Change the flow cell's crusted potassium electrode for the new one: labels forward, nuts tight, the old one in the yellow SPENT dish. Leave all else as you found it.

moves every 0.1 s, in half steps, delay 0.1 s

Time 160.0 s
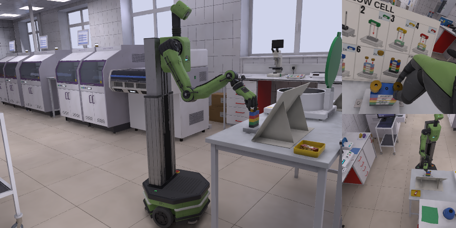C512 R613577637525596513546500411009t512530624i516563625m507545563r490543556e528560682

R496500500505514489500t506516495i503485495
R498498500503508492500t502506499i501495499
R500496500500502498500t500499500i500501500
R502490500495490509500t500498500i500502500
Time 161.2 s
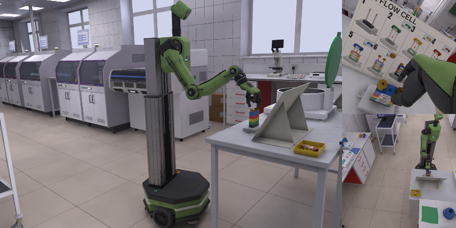C512 R618572643506600505574499433022t514521624i515572626m507544572r490540564e537556683

R528506534489466509500i501498500m500500502r500500502
R519510524487466509500t501505500i501494499m500500501r501500500
R511514513485468508500t500502501i500499500r500500501
R505516507483468510500t500505499i500495499r500500499
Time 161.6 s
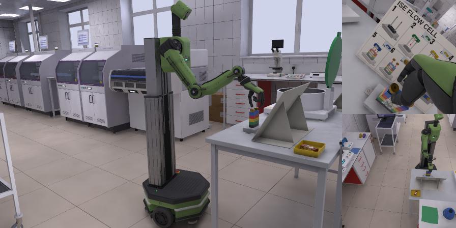C512 R622574647499600497587499450018t515524624i516569625m507543574r490540566e540556687

R502518504483472508500t500502500i499497500r500500501
Rt500504500i500496500
R500504502500500500500i500497501
R500500500506508499500t500504500i500496500
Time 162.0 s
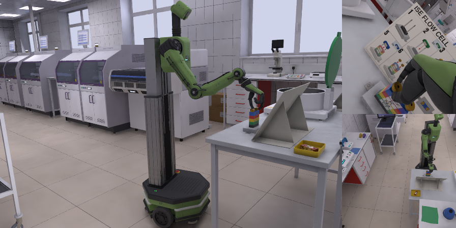C512 R622577647496599488593499464013t515527624i515566625m507543574r490540566e540557688

R500500500508512497500t500501500i500499500
R500500498511518495500t502512497i502488496m500500499r500500498
R498500496515524492500t503523492i504478491m500500497r500500497
R498500496517528490500t504530488i505472487r500500497
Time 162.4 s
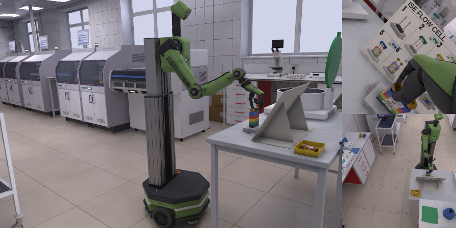C512 R622577647499600497588500452009t515529624i516563625m507543573r490540565e540556688

R498500498517530490500i505473488m500500497r500500497
R496498498516530488500t503522492i503480492m500500497r500500497
R496498498516528488500t503521493i503481493m500500497r500500497
R496500498514528486500t505521493m500500497r500500497
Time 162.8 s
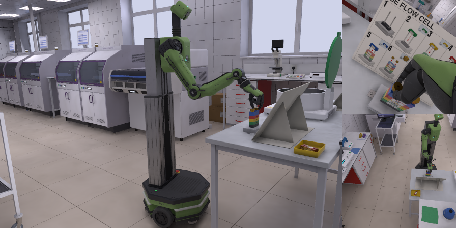C512 R622577647506600507577500436008t513530624i515563624m507543569r490540561e538557687

R496500498514530484500i504480493m500500497r500501497
R496500498514530484500t506522492i504479492m500500497r500501497
R496500498514528482500t506523492m500500497
R496500500515528480500i502478491r500501498
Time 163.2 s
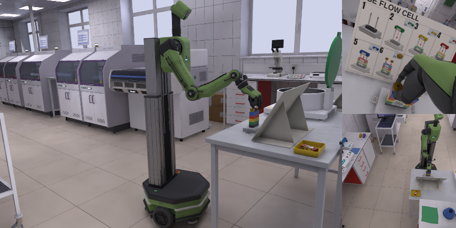C512 R622577647520597515562500421008t513530624i517563625m507544565r490541558e535559687

R496500500515528478500t507524491i502477491m500501498
R496502500512524481500r500501499
R494502499508518483500t507525491r499501499
R496502500508514485500t508526490i505475490
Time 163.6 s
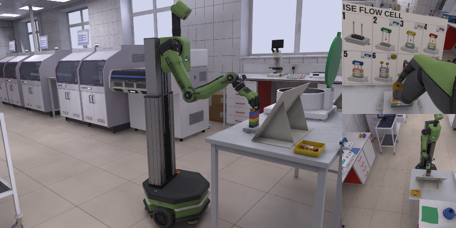C512 R622577647539590519545500411008t513531624i515563625m507544563r490543556e529562689

R496500500508514487500t506521492i504479492
R498498500505508491500t501507498i501493498r501500500
Rt499499500i500501500
Rt499498500i499502500
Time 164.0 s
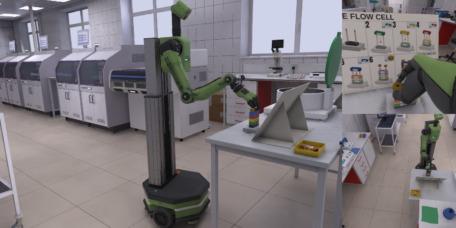C512 R621577647546587519539500408010t513529624i515564625m507545563r490543555e527564689

R500498500500500500500t500497500i500503500
Rt500496500i500504500
Rt501492500i500508500m500499505r500498505
Rt502493500m500498507r500497506
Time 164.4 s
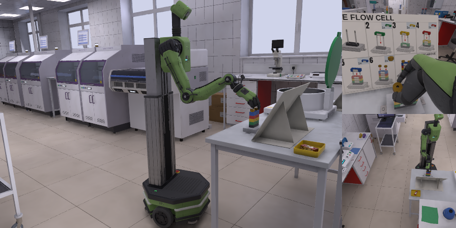C512 R621577647546587519539500408018t513524624i515570625m507544564r490542557e527564689

R500500500500498502500t502497500i500503500m500499507r500497507
R500494500493490507500t501491500i500509500m499500506r500499506
R502488500486480514500t500484501i500516501
R506486503484474520500i500514500m500501503
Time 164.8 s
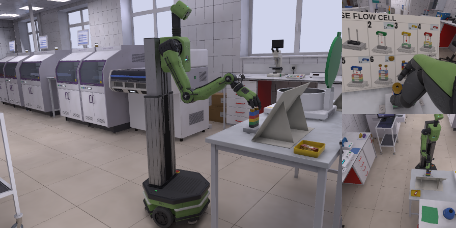C512 R621576647542589518543498410029t515516624i515578625m506543572r490539564e527563689

R506486503484474520500
R506486503484474520500t501497500
R504484502484472520500i500501500
R504484502484472520500
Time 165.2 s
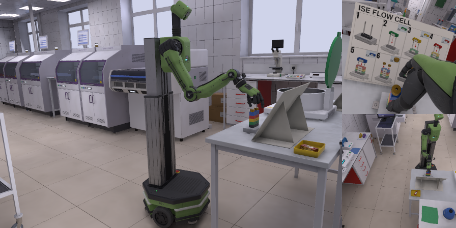C512 R622573647525596513561495421047t515505625i515589625m507544574r490540565e532560688

R504488502486472518500
R504488502486472518500
R500488502486472518500
R494484503484474514500
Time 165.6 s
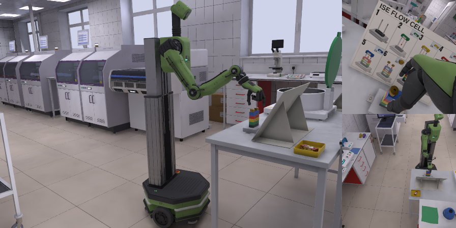C512 R622570647508600505578497437047t515504625i515589625m507544574r490540565e539556686

R483482504485478510500t500496500i500504500
R451478506482490496500t499488500i500512500
R415474506478502481500t500484498i501515498
R392472509477508473500t500489498
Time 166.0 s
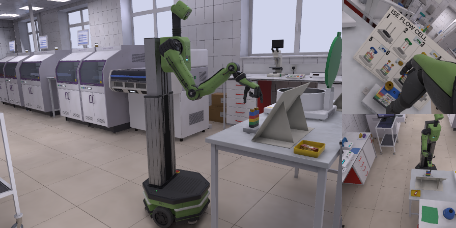C512 R612566648510599492583487445065t515493624i515602625m507544574r490540566e530562687

R388470509477508471500i500503499
R392472509479508469500
R394474508479506469500
R409478507485502474500
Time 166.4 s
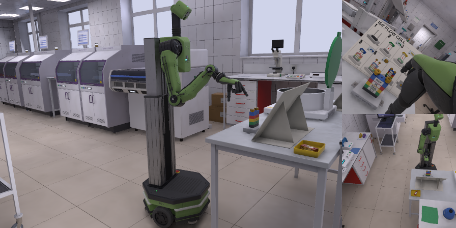C512 R592560649528593477575464445071t515488623i515604624m507544574r490540566e508568687

R431482506490500481500
R463490504495498489500
R488498503
hold
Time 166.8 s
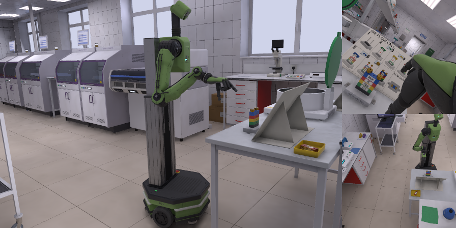C512 R580557649539588471571452448072t515488623i515605624m507544574r490540566e481565680

R502500500
hold
hold
hold
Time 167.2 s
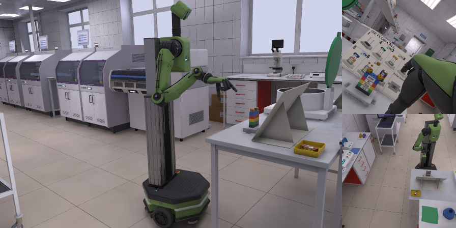C512 R580557649539588471571452448072t515488623i515605624m507544574r490540566e481565680

hold
hold
hold
hold
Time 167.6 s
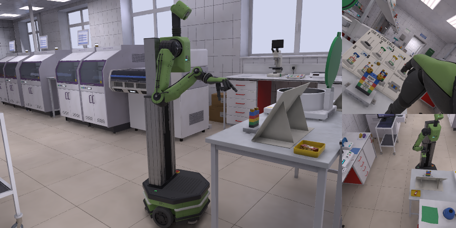C512 R580557649539588471571452448072t515488623i515605624m507544574r490540566e481565680

hold
hold
hold
hold
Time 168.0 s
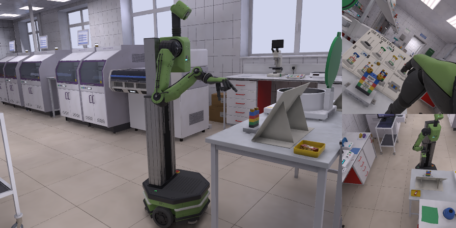C512 R580557649539588471571452448072t515488623i515605624m507544574r490540566e481565680

done
